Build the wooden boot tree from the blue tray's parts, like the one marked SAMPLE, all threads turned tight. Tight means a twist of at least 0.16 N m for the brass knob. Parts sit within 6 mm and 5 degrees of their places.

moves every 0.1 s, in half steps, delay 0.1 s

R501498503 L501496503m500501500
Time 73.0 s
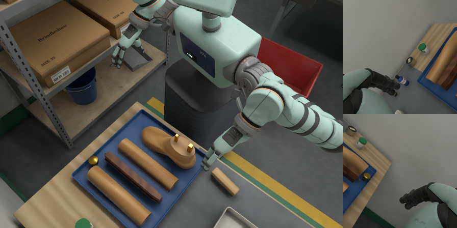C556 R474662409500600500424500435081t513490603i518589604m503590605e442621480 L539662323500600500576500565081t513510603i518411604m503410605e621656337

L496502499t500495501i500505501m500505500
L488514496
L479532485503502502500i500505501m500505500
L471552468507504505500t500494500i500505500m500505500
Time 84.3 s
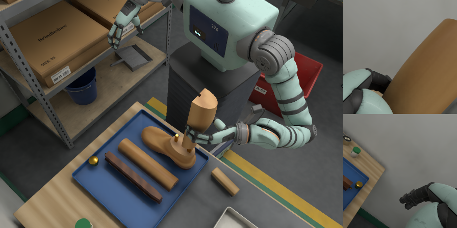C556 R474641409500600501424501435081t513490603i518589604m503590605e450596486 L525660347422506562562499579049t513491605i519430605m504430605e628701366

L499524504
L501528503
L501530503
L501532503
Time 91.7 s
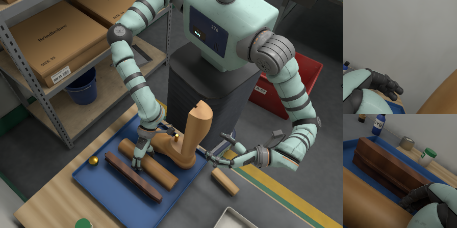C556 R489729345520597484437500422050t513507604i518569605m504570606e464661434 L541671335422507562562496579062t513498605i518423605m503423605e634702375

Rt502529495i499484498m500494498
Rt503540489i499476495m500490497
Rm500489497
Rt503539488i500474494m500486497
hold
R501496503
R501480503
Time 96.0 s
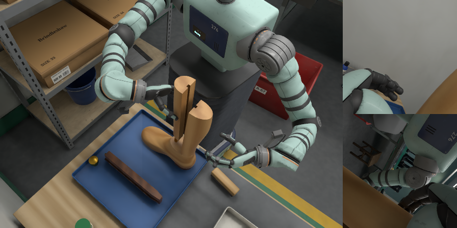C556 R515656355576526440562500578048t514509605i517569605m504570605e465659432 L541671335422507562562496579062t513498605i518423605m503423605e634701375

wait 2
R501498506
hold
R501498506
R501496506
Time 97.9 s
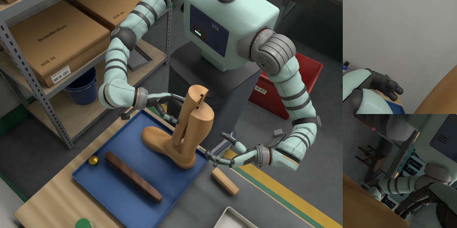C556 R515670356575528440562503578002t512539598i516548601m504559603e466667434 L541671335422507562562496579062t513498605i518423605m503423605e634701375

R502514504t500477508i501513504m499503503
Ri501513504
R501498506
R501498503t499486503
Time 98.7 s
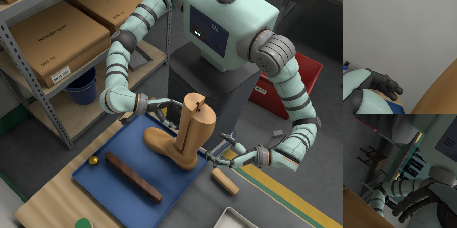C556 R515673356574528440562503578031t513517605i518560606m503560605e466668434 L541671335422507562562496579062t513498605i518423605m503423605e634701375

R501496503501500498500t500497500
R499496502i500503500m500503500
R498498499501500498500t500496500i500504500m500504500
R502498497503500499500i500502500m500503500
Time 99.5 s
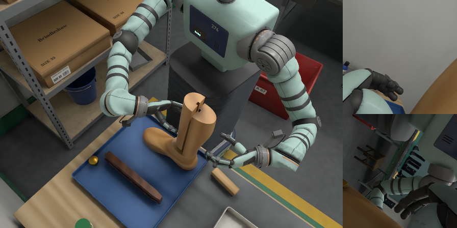C556 R516673353575529440563499578045t512511605i518568606m503568606e468666432 L541671335422507562562496579062t513498605i518423605m503423605e634701375

R508498491503500499500t500494500i500506500m500505500
R511496491502500497500t500497500i500503500m500502500
R511496491t500494500i500506500m500506500
R511496491501500498500t500496500i500503500m500504500
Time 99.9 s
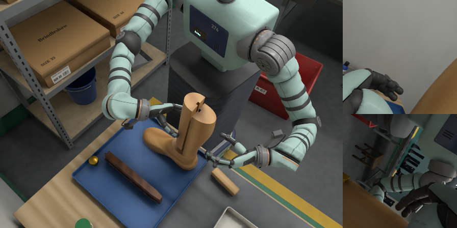C556 R518673351575529440563497578055t512506605i518573606m503573606e472664430 L541671335422507562562496579062t513498605i518423605m503423605e634701375

R511498495t500495500i500504500m500505500
R508498496
R507496497
R504496501
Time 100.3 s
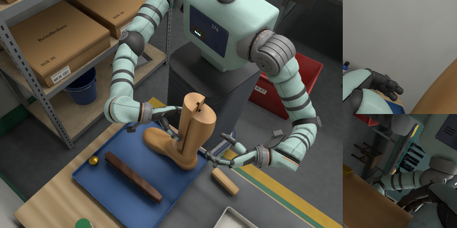C556 R520674349575529441562496578064t512501605i518577606m503577606e474663428 L541671335422507562562496579062t513498605i518423605m503423605e634701375

hold
hold
Rt500503500i500498500m500496500
Rt500508500i500492500m500491500
Rt500511500i500490500m500488500
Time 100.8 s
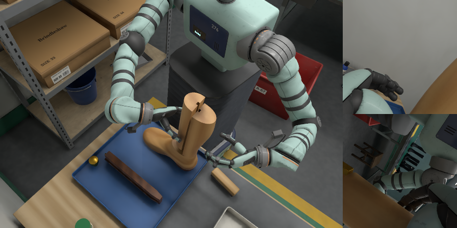C556 R520674348575529441563496578058t512503605i518574606m503574606e475663427 L541671335422507562562496579062t513498605i518423605m503423605e634701375

Rt500510500i500490500m500488500
Rt501500500i500496500m500499500
Rt501515499i499493499m501496498
Rt502531494i499484497m501492497
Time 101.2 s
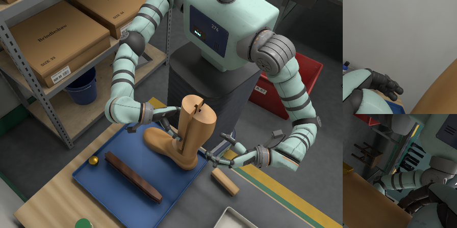C556 R520674348575529441563496578051t513505605i518569606m503569606e475663427 L541671335422507562562496579062t513498605i518423605m503423605e634701375

Rt502540490i499478495m501488497
hold
Rt503539488i500475494m500484496
hold
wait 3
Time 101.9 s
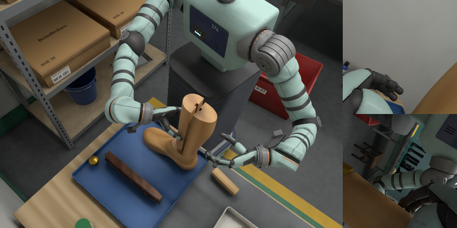C556 R520674348575529441563496578048t513508604i518569605m503569605e475663427 L541671335422507562562496579062t513498605i518423605m503423605e634701375

R501494506
R500490507
R498488510497500501500
R497488515496500499500
R494490520494500498500
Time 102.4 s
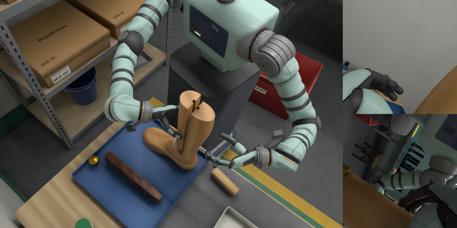C556 R519672350575528440563497578048t513508604i519569605m504569605e472664429 L541671335422507562562496579062t513498605i518423605m503423605e634701375

R491492523493500500500
R491494523493500500500
R491496520494500498500
R495498514496500499500
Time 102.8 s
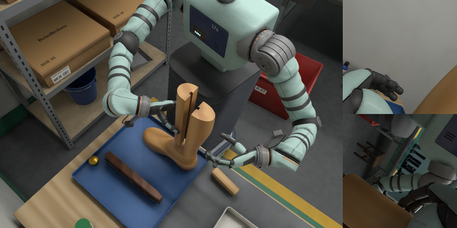C556 R517672354575524439563501578048t513508604i519569605m504569605e468668433 L541671335422507562562496579062t513498605i518423605m503423605e634701375

R499500509
hold
R499496504
hold
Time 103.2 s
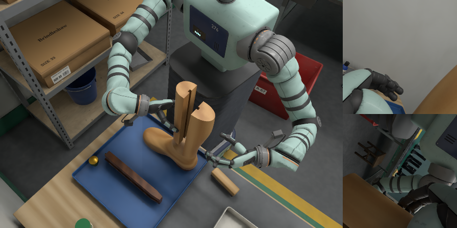C556 R517672354575524438563502578048t513508604i519569605m504569605e467669434 L541671335422507562562496579062t513498605i518423605m503423605e634701375

hold
hold
R502494504501500503500
R502494504502498504500
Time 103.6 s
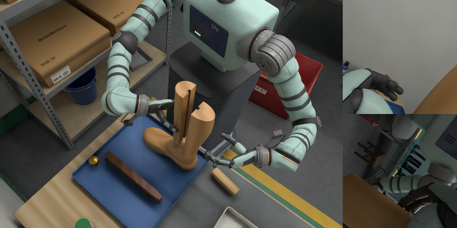C556 R517672354575525438563502578048t513508604i519569605m504569605e467668434 L541671335422507562562496579062t513498605i518423605m503423605e634701375

hold
R501498503501500503500
R499500504
R499502504
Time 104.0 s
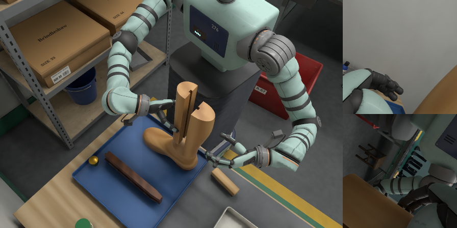C556 R517672354575527439563502578048t513508604i519569605m504569605e467667433 L541671335422507562562496579062t513498605i518423605m503423605e634701375

R501504506
R502504504
R501506503
R499508504
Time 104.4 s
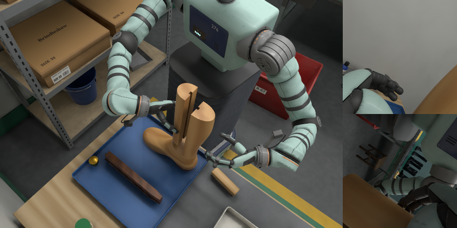C556 R517674354575527439563503578048t513508604i519569605m504569605e468668433 L541671335422507562562496579062t513498605i518423605m503423605e634701375

R499508504
R499506504
R502506504
R502506504
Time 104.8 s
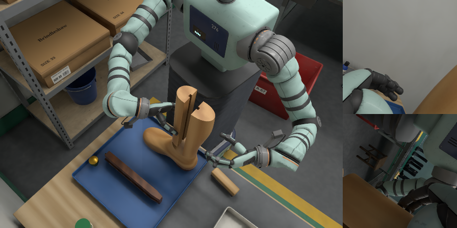C556 R517677354575527439563502578048t513508604i519569605m504569605e468669434 L541671335422507562562496579062t513498605i518423605m503423605e634701375

R499506504
R499508504
R499508504
R501506503
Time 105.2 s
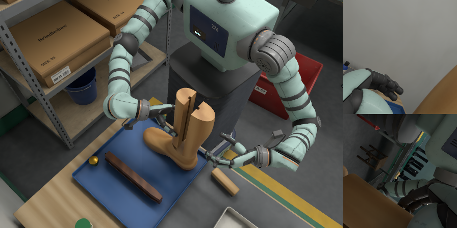C556 R517679354575527439563502578048t513508604i519569605m504569605e468670434 L541671335422507562562496579062t513498605i518423605m503423605e634701375

R502506504
R501508506
R499508504
R501506503
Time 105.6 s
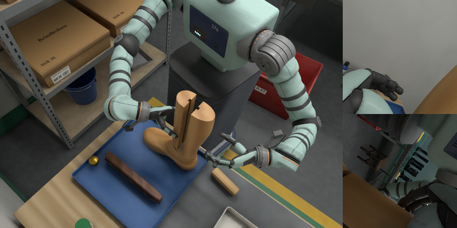C556 R517682354575527439563502578048t513508604i519569605m504569605e468671434 L541671335422507562562496579062t513498605i518423605m503423605e634701375

R501506503
R501506503
hold
R501498506
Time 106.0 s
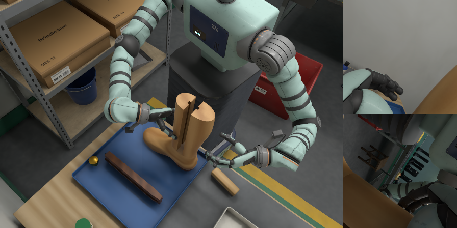C556 R517684354575526439563502578048t513508604i518569605m503569605e469672434 L541671335422507562562496579062t513498605i518423605m503423605e634701375

hold
R501498503
R501496503
hold
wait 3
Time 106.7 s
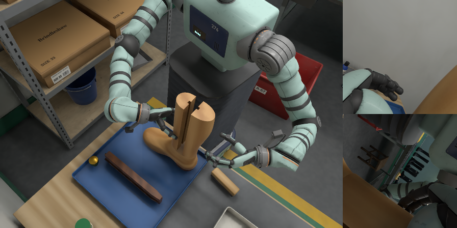C556 R517684354575527439563502578049t513508605i518569606m503569605e469672434 L541671335422507562562496579062t513498605i518423605m503423605e634701375

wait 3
Rt502537490i499476495m500485497
Rt501519498i499488499m500493499
Rt500499500i500501500m500500501
Rm500501500
Rt500499500i500502500m500502500
Rt500499500i500502500m500502500
Rt500498500i500503500m500503500
Rt500492500i500508500m500508500
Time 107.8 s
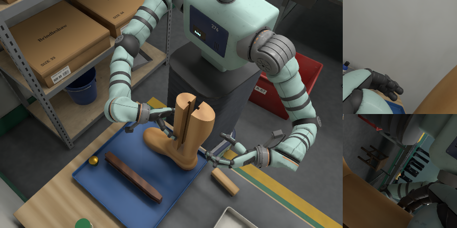C556 R517684354575527439563502578055t513505604i518572606m503572606e469672434 L541671335422507562562496579062t513498605i518423605m503423605e634701375

Rt500495500i500506500m500506500
Rt500498500i500502500m500502500
Rt500502500
hold
Rt500499500i500502500m500502500
R492494512
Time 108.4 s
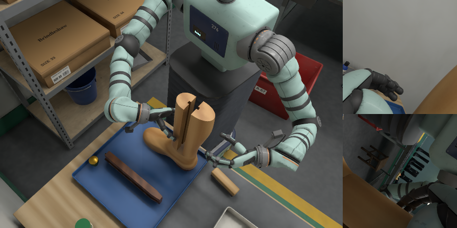C556 R517684354575527439563502578064t513501605i518577606m503577606e469672434 L541671335422507562562496579062t513498605i518423605m503423605e634701375

R480490522
R463486533496498502500
R448480540492492509500
R448482532485484519500
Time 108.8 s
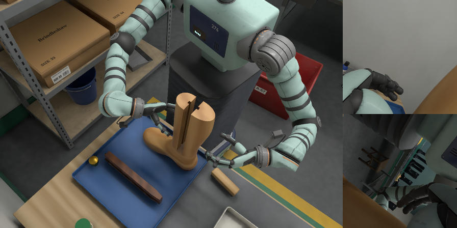C556 R509681360575527440561507579067t513499605i518579606m503579606e462671439 L541671335422507562562496579062t513498605i518423605m503423605e634701375

R459490518476478527500
R468494504470472533500
R475498497468470536500i500501500
R477500494468470536500t500506500i500495500m500494500
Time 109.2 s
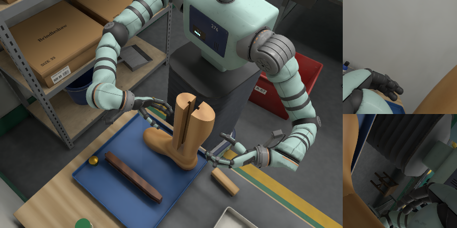C556 R501681362579533449539537585067t513499605i518579606m503579606e460659437 L541671335422507562562496579062t513498605i518423605m503423605e634701375

R479502492468470536500t500512500i500489500m500489500
R481504492468468536500
R482504490469466537500t500505500i499498500m500499499
R484506489469466537500t501517498i499490499m500494499
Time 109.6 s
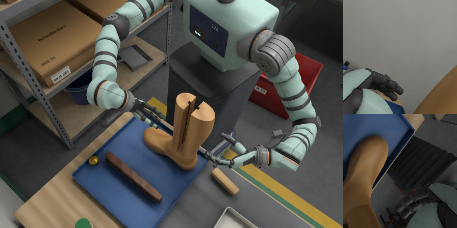C556 R497682359580544460504563578047t513510605i518569606m503569606e463648432 L541671335422507562562496579062t513498605i518423605m503423605e634701375

R485508487468466536500t500501500i500499500m500498500
R483510486469464534500t501512498i500491499m500493499
R480512486472462534500t499494500i500503500m500501500
R479514488473462535500
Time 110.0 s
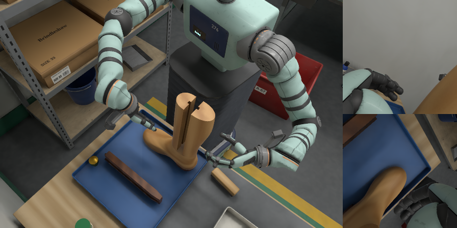C556 R492686356577557470466575557033t513519604i518563605m503565605e465642430 L541671335422507562562496579062t513498605i518423605m503423605e634701375

R480516486473460535500
R480516486474458533500
R479518485477458533500
R479520485479456534500
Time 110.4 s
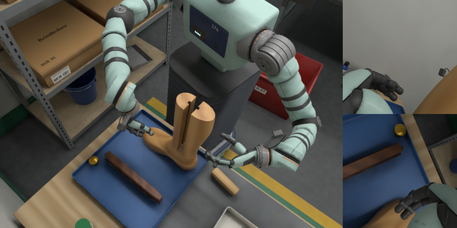C556 R487691353568571482433570526043t512512604i517567605m503568605e467640429 L541671335422507562562496579062t513498605i518423605m503423605e634701375

R480522484480456532500
R481524482484454533500
R484524481487454532500
R486524478492454533500
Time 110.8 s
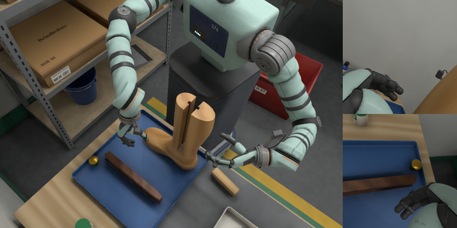C556 R483696349555583493416554495043t512512604i517568605m503568605e469640428 L541671335422507562562496579062t513498605i518423605m503423605e634701375

R489526473494454533500
R492526470494452533500
R494526469496452534500
R494528469494454533500
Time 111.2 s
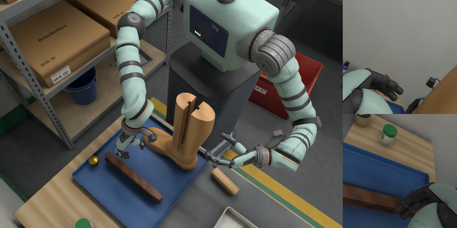C556 R480703342532594506414532461043t512512604i517568605m503568605e476642424 L541671335422507562562496579062t513498605i518423605m503423605e634701375

R494530467490454532500
R494528469487456530500
R495524472486462524500
R495518479486472517500
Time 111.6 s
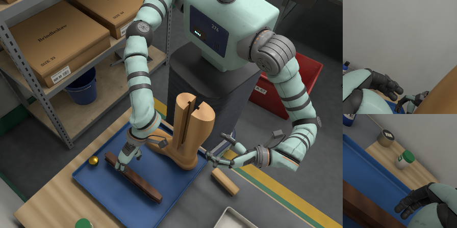C556 R477711334505600505430507429043t512512604i517568605m503568605e482648422 L541671335422507562562496579062t513498605i518423605m503423605e634701375

R497512486489482509500e498524503
R499506494492490504500e499520502
hold
hold
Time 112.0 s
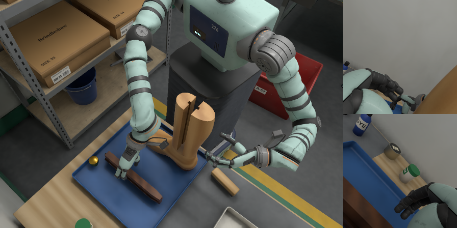C556 R477713331500600500437500422043t512512604i517568605m503568605e481651422 L541671335422507562562496579062t513498605i518423605m503423605e634701375

hold
R502498504500500500500
R501506503
R499518504
R499528504
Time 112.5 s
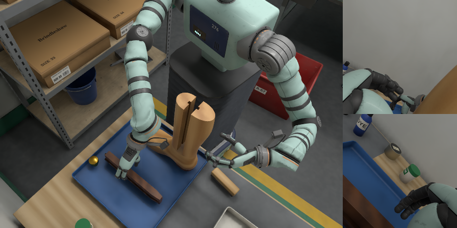C556 R477715331500600500437500422043t512512604i517568605m503568605e483653422 L541671335422507562562496579062t513498605i518423605m503423605e634701375

R501534503
R501536503
R499532504t500503500i500497500m500497500
R501520506t500506500i500495500m500495500
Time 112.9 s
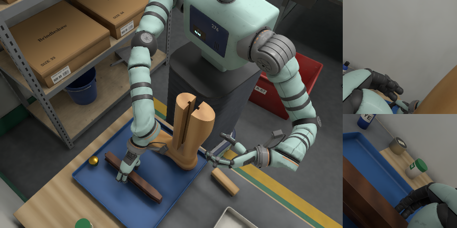C556 R477723331500600500437500422043t512512604i517567605m503568605e487659422 L541671335422507562562496579062t513498605i518423605m503423605e634701375

R501512506i500495500
Ri500495500m500495500
Rt500503500i500495500m500495500
Rt500503500i500495500m500495500
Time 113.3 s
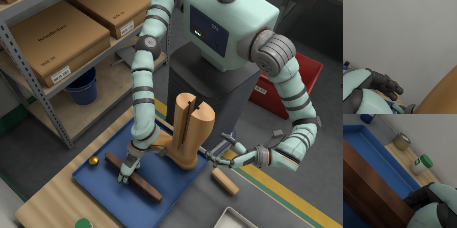C556 R477726331500600500437500423032t512517604i517561605m503562605e489661421 L541671335422507562562496579062t513498605i518423605m503423605e634701375

Rt500499500i500495500m500495500
Rt501506499i500495499m500498499
Rt502521494i500488496m500495498
Rt504534487i500481492m500492496
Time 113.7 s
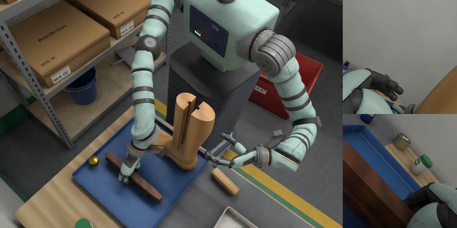C556 R477726331500600500437500422028t513517604i517557605m503558605e489661421 L541671335422507562562496579062t513498605i518423605m503423605e634701375

Rt504534486i499479492m501490496
Ri499478491m501488496
hold
hold
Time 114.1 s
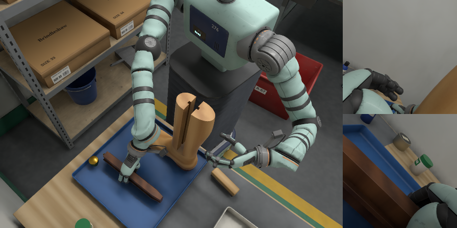C556 R477726331500600500437500422017t513525603i520554604m504556604e489661421 L541671335422507562562496579062t513498605i518423605m503423605e634701375

Ri495480492
hold
hold
hold
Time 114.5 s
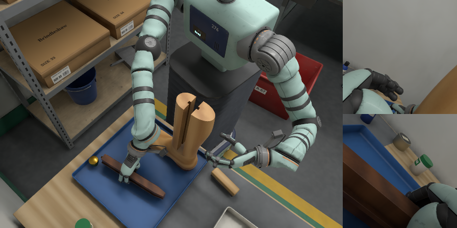C556 R477726331500600500437500422017t512525603i518554604m504556604e489661421 L541671335422507562562496579062t513498605i518423605m503423605e634701375

R501492506
hold
hold
hold
